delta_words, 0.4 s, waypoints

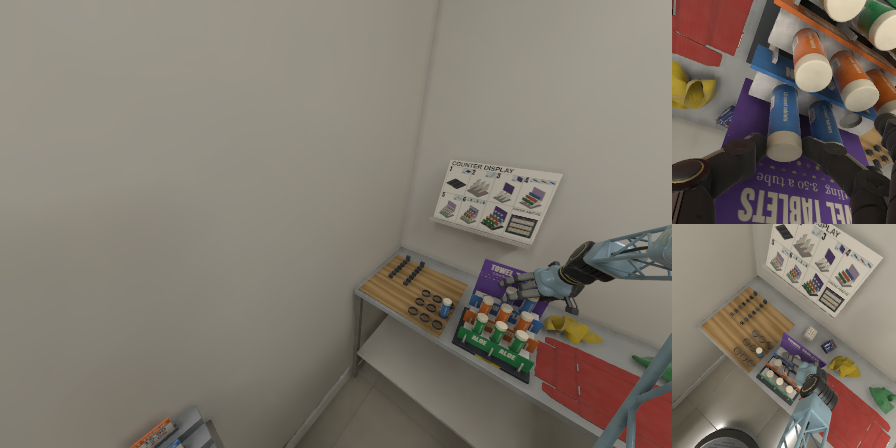R 721 609 604, 10 89 44, -97 -1 25, 28, tips 0 -27 176, 30 95 176, 0 25 178, -30 95 176. Base. Camera 854, 0 46 89, 100 0 0

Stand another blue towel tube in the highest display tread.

R down 4 tipaway 0 close 15t500507498i500500500m500488497r500500500 B500500500
